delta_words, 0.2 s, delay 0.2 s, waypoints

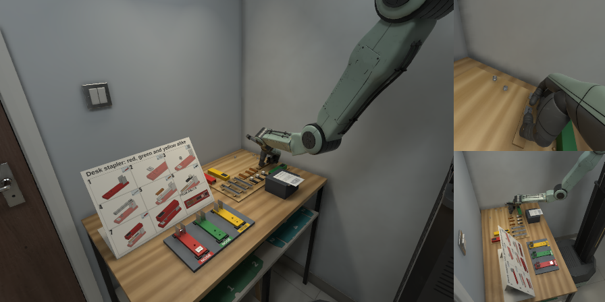R 202 587 1125, -18 97 19, 74 1 68, 11, tips 22 35 128, 24 77 130, 8 53 90, -13 48 80. Base. Camera 1383, -1 41 91, 100 2 0

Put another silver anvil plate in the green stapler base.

R down 4 near 1 tipaway 0 close 6t500502500i501494500m500500499r500500499 B500500500
